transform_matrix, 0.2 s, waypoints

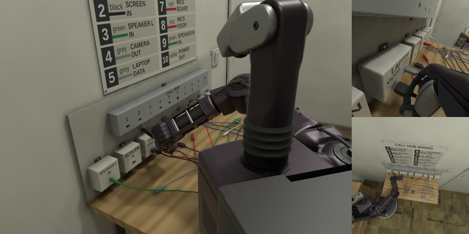R 592 90 920, 35 36 -87, 73 -68 1, 8, tips 15 24 91, 15 53 92, 5 38 53, -9 36 47, -18 35 43. Base. Camera -242 186 1422, 90 -18 -40, -22 -97 -5
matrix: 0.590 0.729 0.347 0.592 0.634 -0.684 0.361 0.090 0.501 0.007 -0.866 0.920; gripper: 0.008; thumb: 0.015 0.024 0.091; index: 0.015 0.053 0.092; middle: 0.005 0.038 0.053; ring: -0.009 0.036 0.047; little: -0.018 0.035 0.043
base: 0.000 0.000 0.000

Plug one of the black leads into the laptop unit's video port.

matrix: 0.587 0.731 0.348 0.594 0.634 -0.683 0.363 0.092 0.503 0.008 -0.864 0.921; gripper: 0.000; thumb: 0.018 0.048 0.077; index: 0.020 0.030 0.075; little: -0.018 0.034 0.043
